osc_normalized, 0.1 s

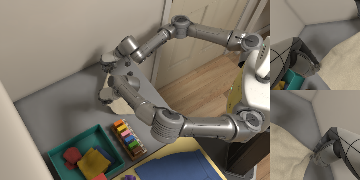R 772 -19 83, -3 -1 -100, 97 25 -3, 0, tips 18 44 133, 17 60 134, 7 48 68, -11 47 60. L 714 173 100, -3 -1 -100, -98 -19 3, 0, tips 18 -44 133, 18 -58 134, 7 -48 68, -11 -46 60. Base. Camera 452 919 1504, 9 -52 -85, -96 -26 6

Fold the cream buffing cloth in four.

[-0.045, -0.015, -0.005, 0.013, -0.074, 0.008, 1.00, 0.000, 0.000, 0.000, 0.000, 0.000, 0.000, 0.000, 0.000, 0.000, 0.000, 0.000, 0.000, -0.049, -0.016, -0.003, 0.013, -0.068, -0.006, 1.00, 0.000, 0.000, 0.000, 0.000, 0.000, 0.000, 0.000, 0.000, 0.000, 0.000, 0.000, 0.000, 0.000, 0.000, 0.000]
